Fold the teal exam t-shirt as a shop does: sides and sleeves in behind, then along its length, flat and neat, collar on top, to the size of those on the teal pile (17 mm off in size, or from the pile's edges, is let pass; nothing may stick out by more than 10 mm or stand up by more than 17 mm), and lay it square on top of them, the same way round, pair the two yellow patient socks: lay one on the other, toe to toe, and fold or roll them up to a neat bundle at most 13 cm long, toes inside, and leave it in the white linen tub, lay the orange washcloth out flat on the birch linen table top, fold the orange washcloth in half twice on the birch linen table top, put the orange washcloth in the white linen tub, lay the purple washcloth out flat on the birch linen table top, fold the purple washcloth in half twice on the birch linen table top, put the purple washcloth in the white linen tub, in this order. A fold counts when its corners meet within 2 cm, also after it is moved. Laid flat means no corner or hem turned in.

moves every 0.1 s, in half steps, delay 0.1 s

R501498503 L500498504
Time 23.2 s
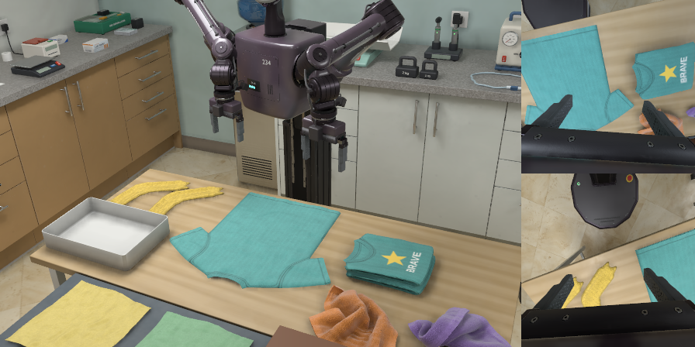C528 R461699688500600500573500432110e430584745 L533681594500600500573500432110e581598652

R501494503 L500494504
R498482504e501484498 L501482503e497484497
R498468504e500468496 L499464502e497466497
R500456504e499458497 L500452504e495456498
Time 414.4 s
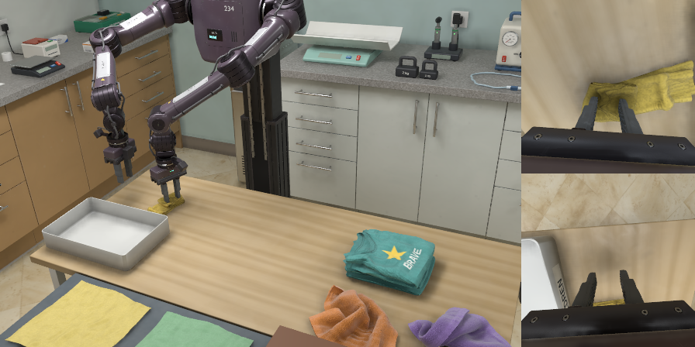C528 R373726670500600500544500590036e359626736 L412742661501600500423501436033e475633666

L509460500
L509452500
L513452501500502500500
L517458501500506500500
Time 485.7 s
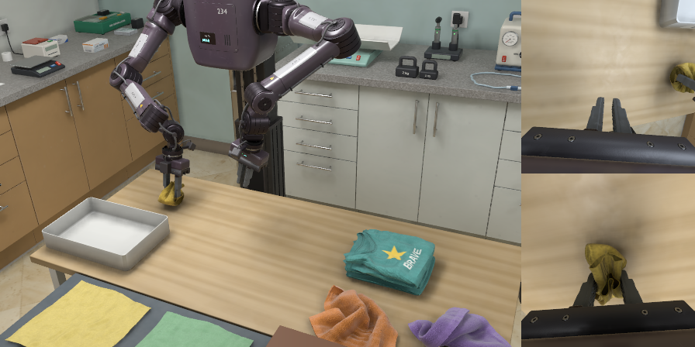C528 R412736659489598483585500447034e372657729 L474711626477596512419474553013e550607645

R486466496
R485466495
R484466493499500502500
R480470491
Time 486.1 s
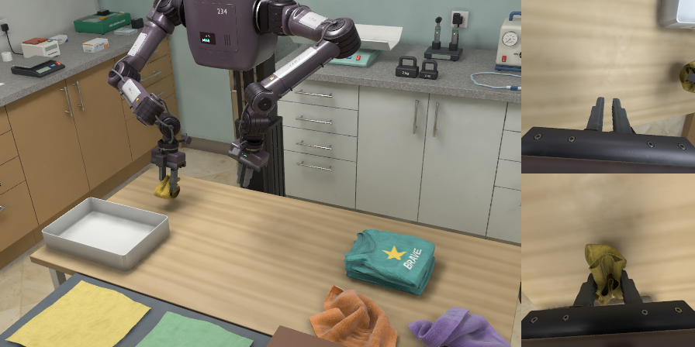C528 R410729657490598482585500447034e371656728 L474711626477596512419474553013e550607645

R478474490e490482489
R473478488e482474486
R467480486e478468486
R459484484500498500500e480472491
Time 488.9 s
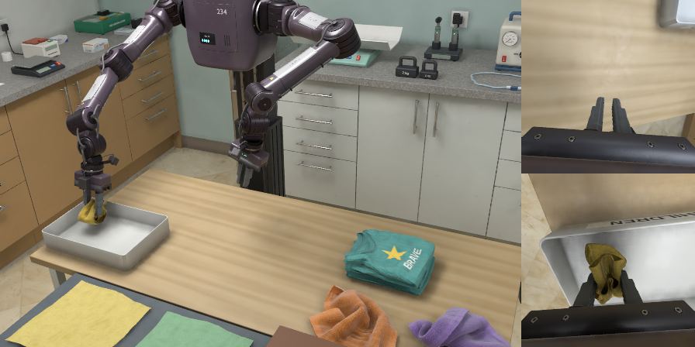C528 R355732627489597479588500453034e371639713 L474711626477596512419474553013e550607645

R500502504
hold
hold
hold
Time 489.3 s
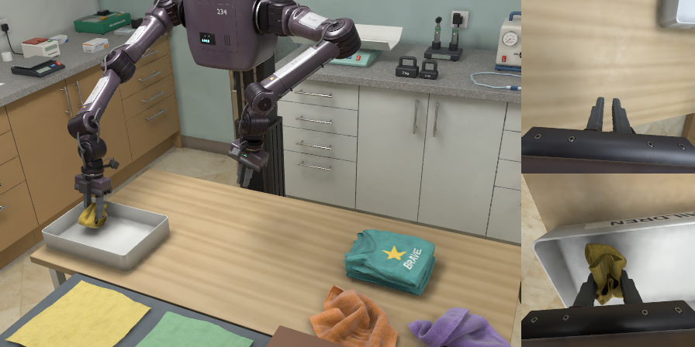C528 R355735626489597479588500453034e373640711 L474711626477596512419474553013e550607645

hold
hold
R501496507
hold
hold
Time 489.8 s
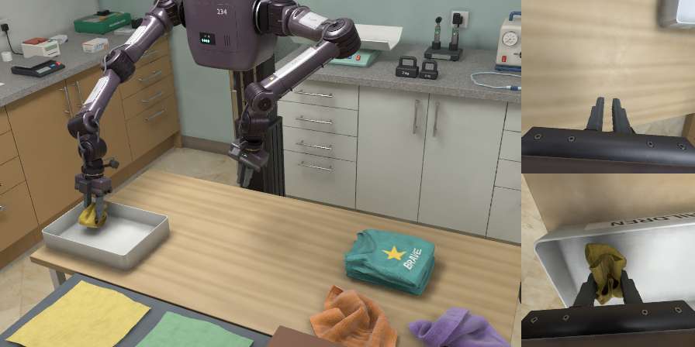C528 R355734627489597479588500453034e372640712 L474711626477596512419474553013e550607645

hold
hold
R500504504497500501500
R498510504
R496516505
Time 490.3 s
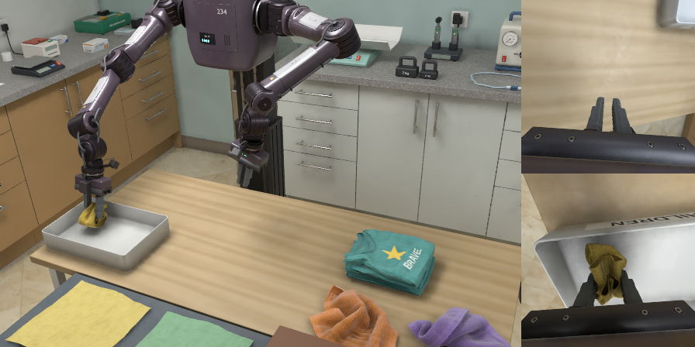C528 R355735627488597478588500453034e372640712 L474711626477596512419474553013e550607645

R497518503
R496520505497500501500
R497518503
R495516507
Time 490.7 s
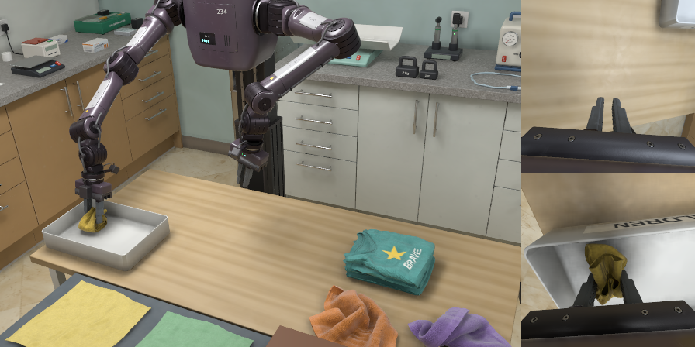C528 R354740626488597477588500453034e375642711 L474711626477596512419474553013e550607645

R498510505
R499504506
hold
hold
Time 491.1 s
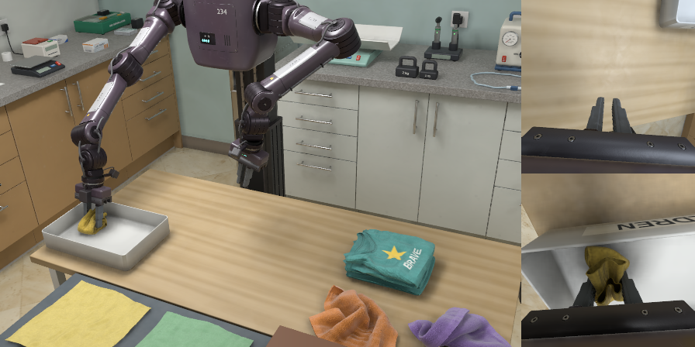C528 R354743626488597477588500453034e379642708 L474711626477596512419474553013e550607645

hold
R500498509499500502540
R501498507499500502540
R501498507500500500540
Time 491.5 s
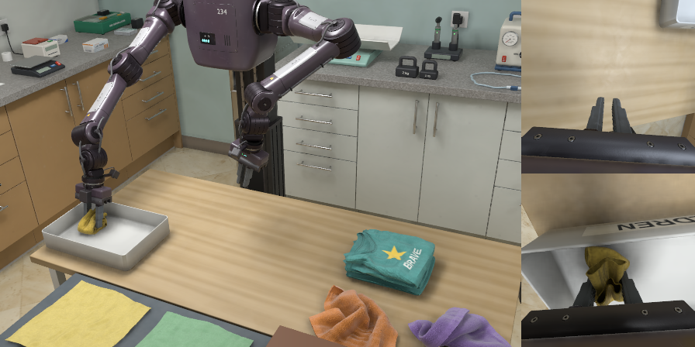C528 R353743626487596477588500453034e379642709 L474711626477596512419474553013e550607645

R504496506498500499540
R501496507498500499536
hold
hold
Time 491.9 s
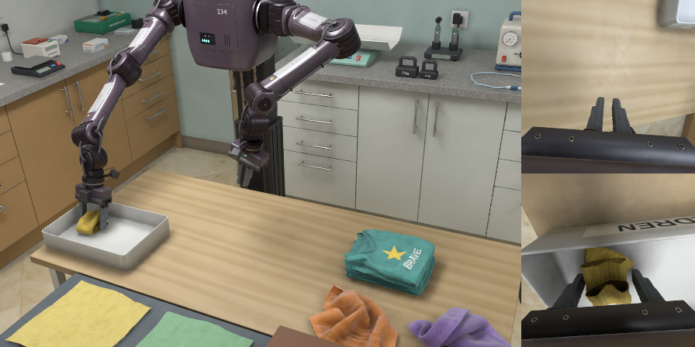C528 R353743626488596476588500453074e378642709 L474711626477596512419474553013e550607645

hold
hold
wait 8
R501482507
R501468507
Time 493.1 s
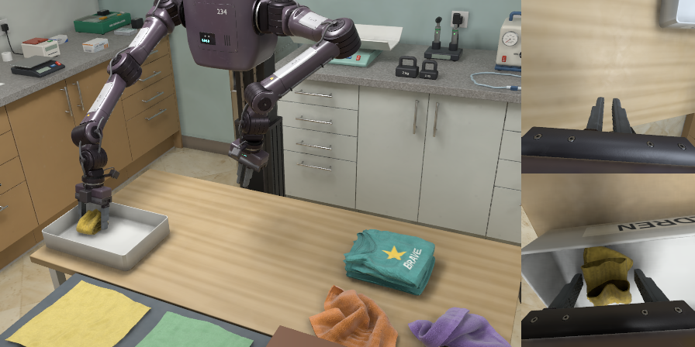C528 R353743626488596476588500453080e378642709 L474711626477596512419474553013e550607645

R500460509500500500500
R500454509
R499452506
R502454505503500499500
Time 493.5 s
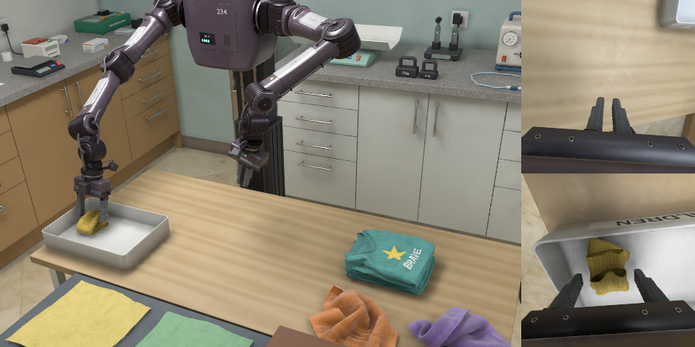C528 R353735627487596476588500453080e371641714 L474711626477596512419474553013e550607645

R503458503
R501466503
R500480504
hold
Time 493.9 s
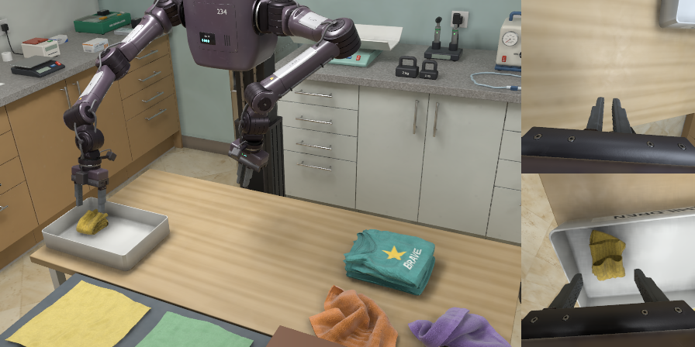C528 R354726627488597478589500453080e367639715 L474711626477596512419474553013e550607645

R500498504
hold
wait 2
R499500502500500500495
R496502498
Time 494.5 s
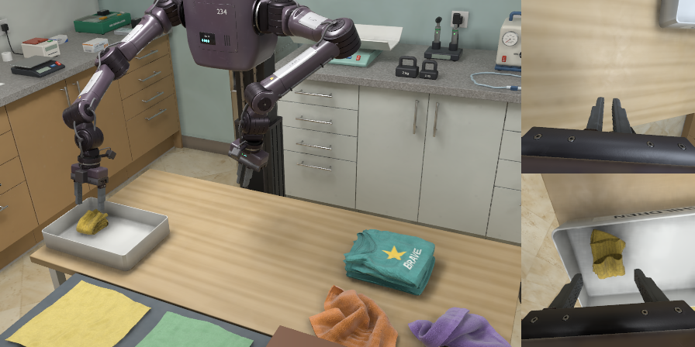C528 R354726627488597478588500453080e367638716 L474711626477596512419474553013e550607645

R495502496498502499500
R497504497
R499506497500500500495
R498508499
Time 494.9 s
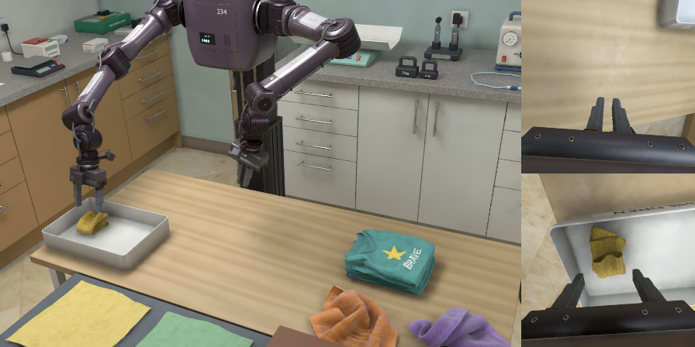C528 R353727626488597477588500453075e369638714 L474711626477596512419474553013e550607645

R497508501497500501495
R499512502
R500518504500500500495
R500524504
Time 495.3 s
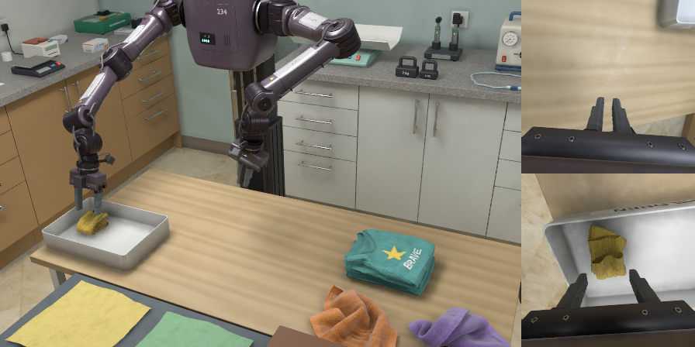C528 R352730625488596477588500453065e371639712 L474711626477596512419474553013e550607645

R500530504500500500495
R501532503
R500528500498500499495
R500524504
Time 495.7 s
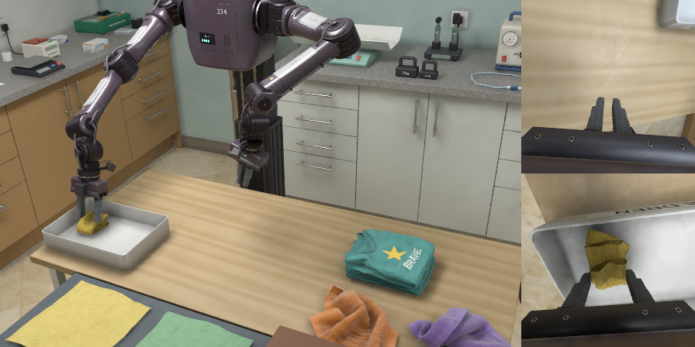C528 R352737624488597477588500453055e377639708 L474711626477596512419474553013e550607645

R504514511499500502495
R503506512
R500500511500500500495
R500496511e499502502
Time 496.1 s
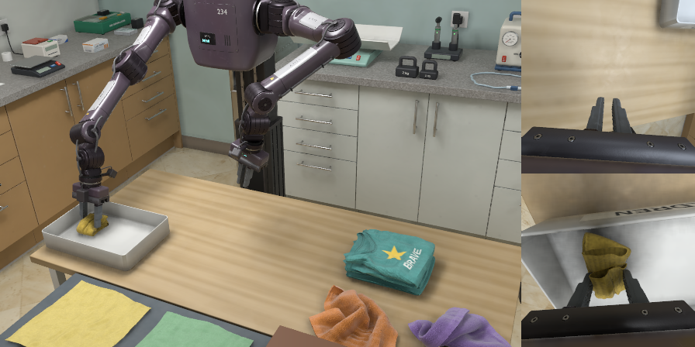C528 R352741624488596477588500453045e384639704 L475711626476596512419474553013e550607645

R499484506500502500495e475506517
R502474510e461508524
R505464513500500500495
R505456513
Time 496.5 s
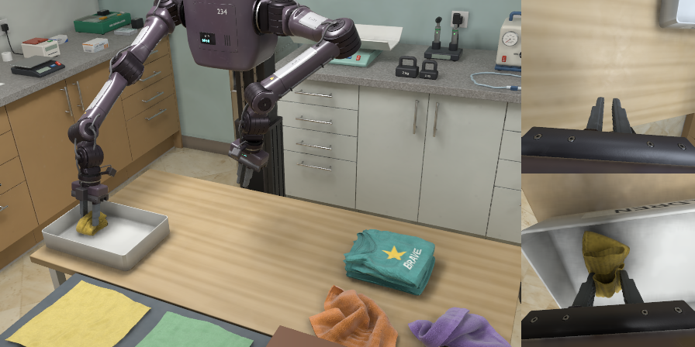C528 R352738624487596477588500452036e379640707 L474711626477596512419474553013e550607645

R504454511500500500495
R508456508
R513458510501500498495
R520462513
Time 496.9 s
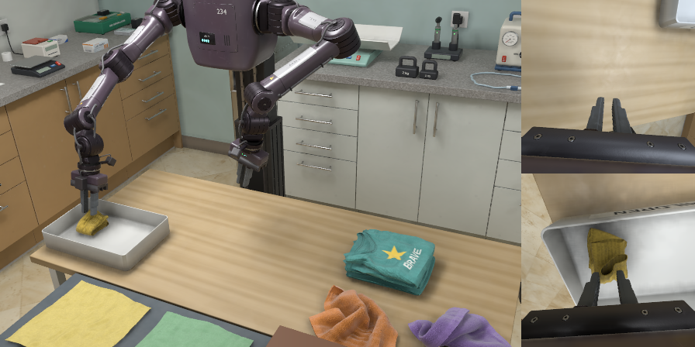C528 R353729625487597477588500452026e370640713 L474711627477596512419474553013e550607645

R528464516501500498495
R535464520
R541464522
R546466524e490496509
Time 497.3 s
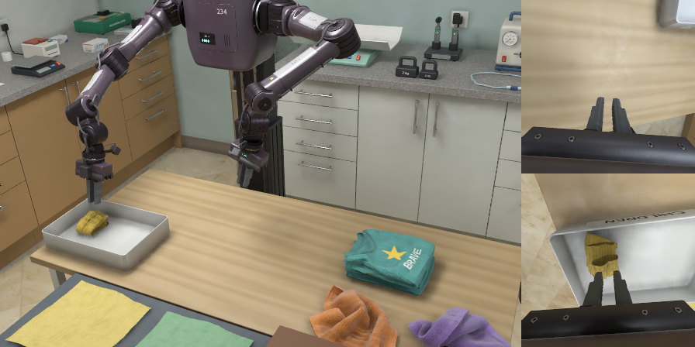C528 R359721628488597478588500452016e365640718 L474711626477596512419474553013e550607645

R550466526e491494505
R548468525
R530482517503498499497
R508494508
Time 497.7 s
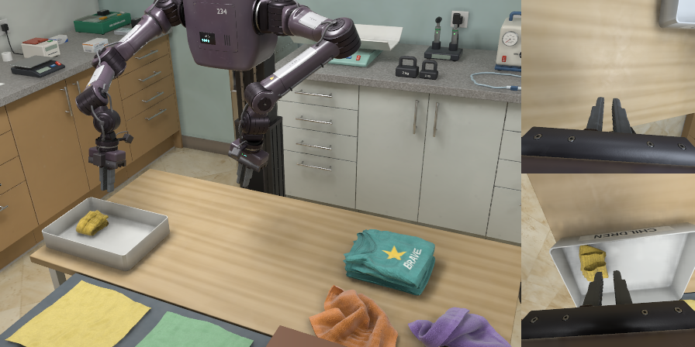C528 R368715632488597478588500452016e363640722 L474711626476596512419474553013e550607645

hold
hold
hold
hold
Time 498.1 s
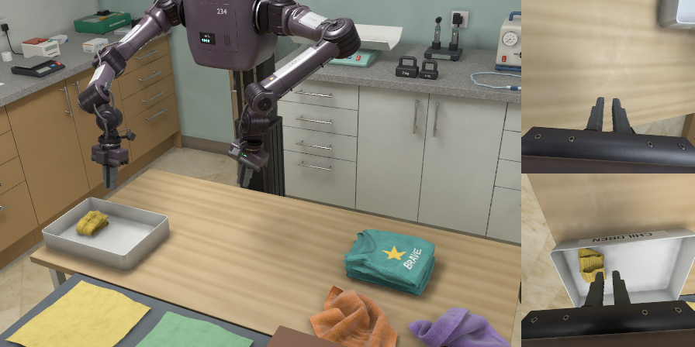C528 R370714633489597479588500453013e363640721 L474711626477596512419474553013e550607645

R500498504
hold
B500501500
B501505500
B502510500
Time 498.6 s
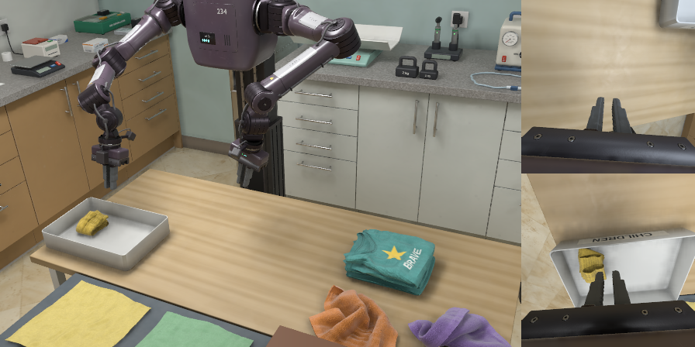C528 R371714633489597479588500453013e363640721 L474711626477596512419474553013e551607645

B503516500
B504522500
L504500500500500500500 B505527500
B506531501
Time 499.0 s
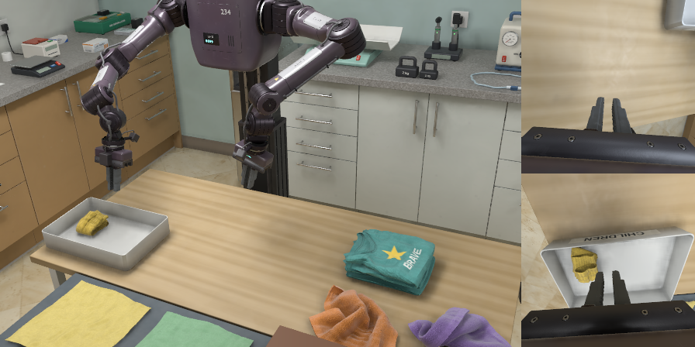C528 R375714629489597479588500453013e368640717 L479711622477597512419474553013e556607641

B507535501
B508540500
B509544500
B509548500
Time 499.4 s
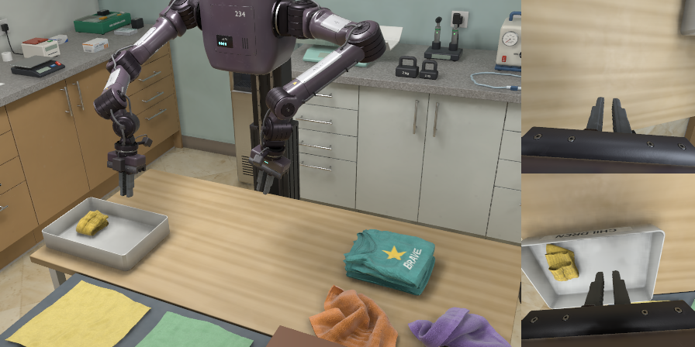C528 R388714619489597479588500453013e380640707 L492711612477597512419474553013e568607631

B510551501
B510554501
B511557501
B511559500
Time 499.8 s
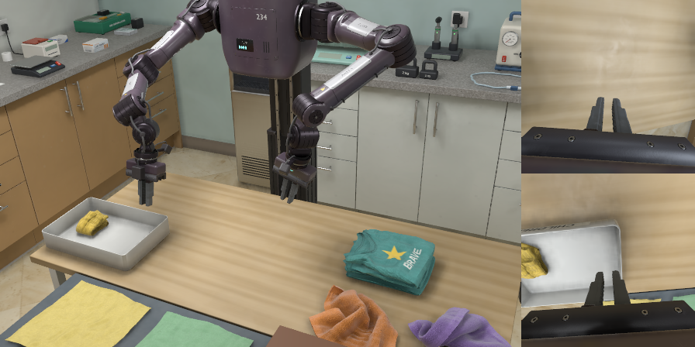C528 R406714604489597479589500453013e398640692 L510711598477597512419474553013e585607616

B512560500
B512561501
B512562501
B512563500
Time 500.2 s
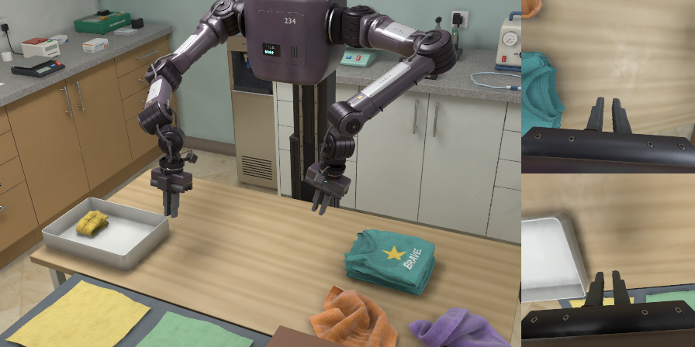C528 R427714587489597479589500454013e419640674 L531711580477597512419474553013e607607599

B512563500
B512562501
B511560501
B511558500
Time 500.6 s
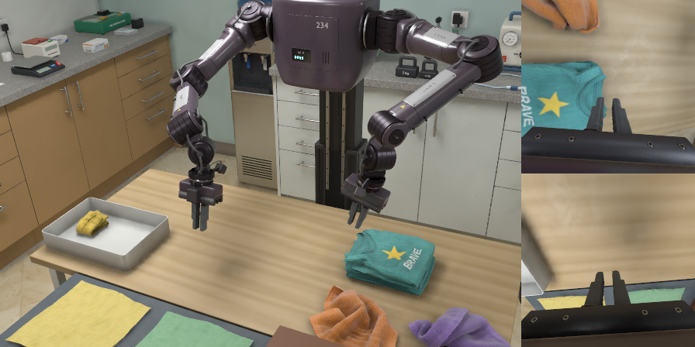C528 R449714568489597479589500454013e441640656 L553711562477597512419474553013e629607581

B511557500
B511555501
B510552501
B509548500
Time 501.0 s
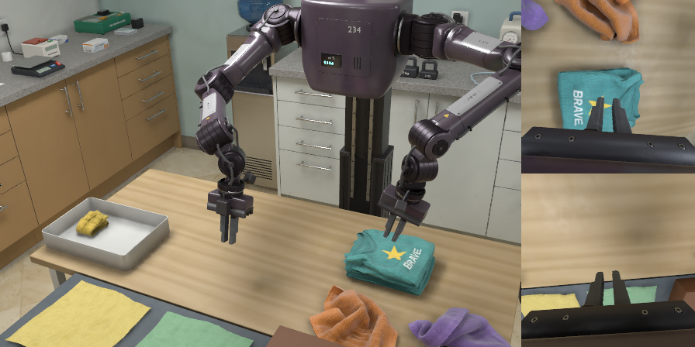C528 R469714552489597479589500454013e461640640 L573711546477597512419474553013e649607565

B508544500
B508540500
B507536501
B506532500
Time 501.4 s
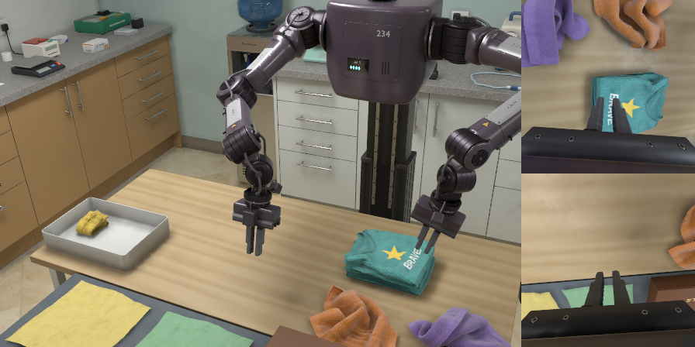C528 R485713539489597479589500454013e477640627 L589711533477597512419474552013e665607552

B505526500
B504521500
B503517501
B502512500
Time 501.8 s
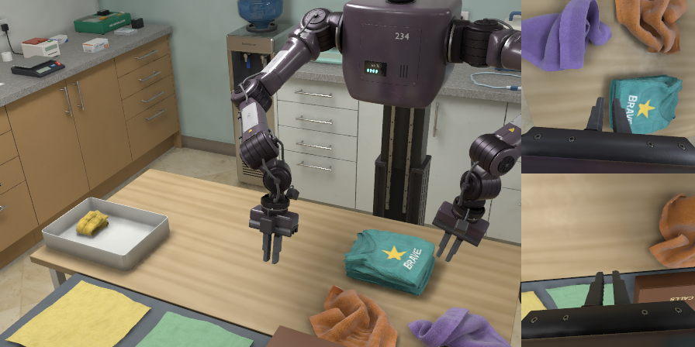C528 R495714531489597479589500454013e486640619 L599711525477596512419474552013e674607544

B501506500
hold
hold
hold
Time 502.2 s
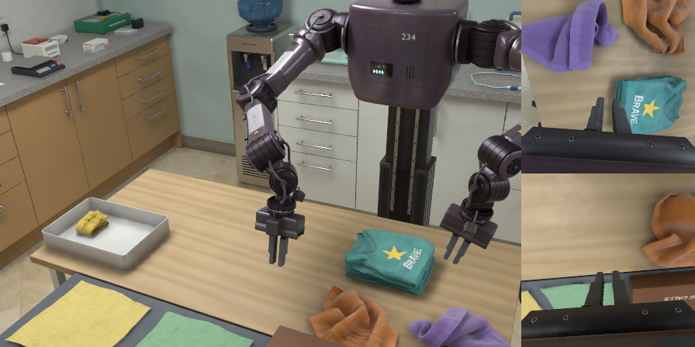C528 R498714529489597479589500454013e489640617 L602711523477597512419474552013e677607542

hold
hold
R502498501500500500513 L498498499501494498514
R501498503 L492496499500486496500
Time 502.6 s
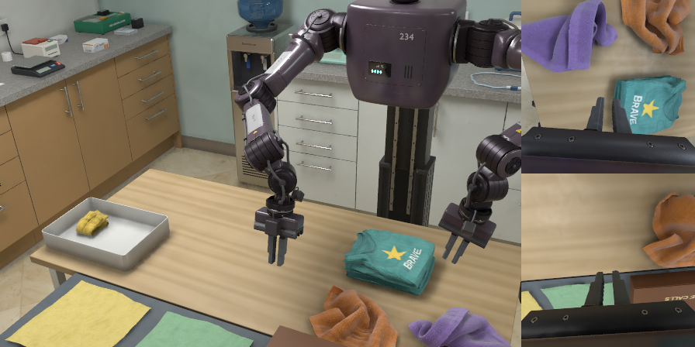C528 R498714529489597479589500454013e489640617 L601711523477597512419474552013e677607543

R501498503500502500500 L487496499500482496500
R503496503 L486498498500482496500
R504496502 L486498496499480493500
R504496500498502499500 L489498495499478493500
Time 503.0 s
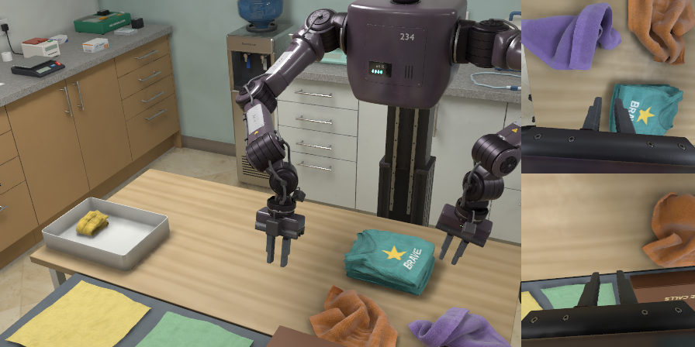C528 R498713529489597479588500453026e489640617 L599711522478597509412477542026e675607541

R504498502 L487496494501478494500
R504498502499502502500 L486496496501476494500
R504496500 L485496495499474493500
R506496501 L484496493500474491500
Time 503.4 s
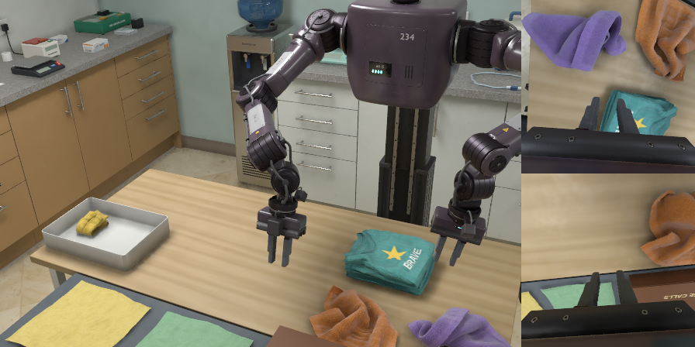C528 R499713528488597478588500452026e490640616 L596710521482598506405481526027e671608539

R506496501500502500500 L484496491501474492500
R504498500 L484498491500472491500
R505496498498502499500 L484498491500470491500
R507496499 L484498491500470491500
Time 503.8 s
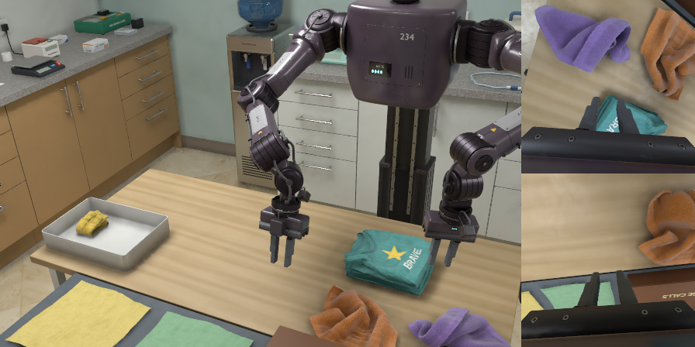C528 R500713528488597479587500451026e491640615 L593710518488599503401488505027e665608537

R506498501500502500500 L484498491500470491500
R506498501 L482496490500470491500e455500487
R508496497499502502500 L484496487500468491500e455496489
R508496497497504501500 L482496486500466491500
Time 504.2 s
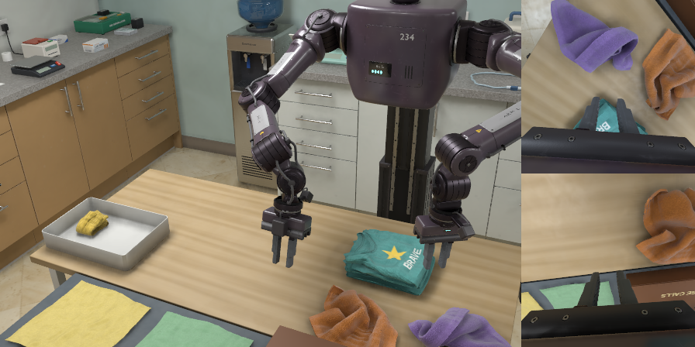C528 R502712527487597478587500450026e491640614 L589710515494600501402495482027e658609534

R508498497 L484498487502468495500
R507500499 L484500487503468497500
R508496497500502500500 L481498483502468501500
R511498496 L479498482503470503500
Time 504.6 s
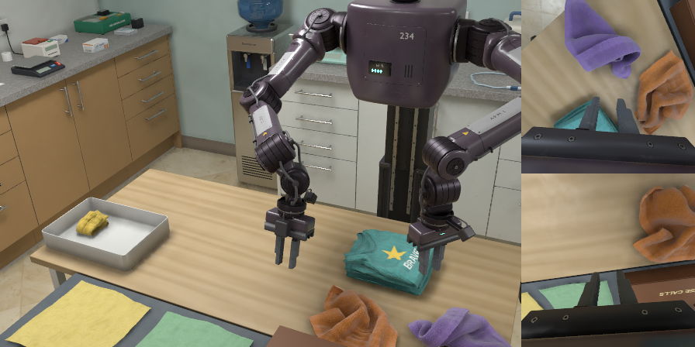C528 R503712525487597478586500448026e493640613 L586710512499600501409500458027e650610533

R511498494 L479498484505470504500
R509498495499502502500 L479498482504468506500
R509498495 L479498482504468506500
R509498495498502499500 L479498484505472504500
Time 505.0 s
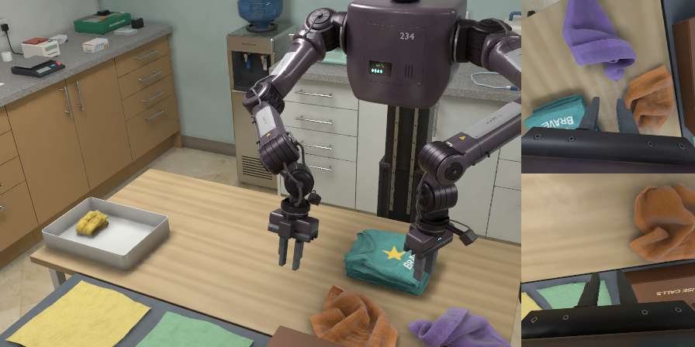C528 R505712524486596478585500447026e495640611 L581710507495600504422498437027e647612533

R505498498 L487498490501482503500
L496498498
hold
hold
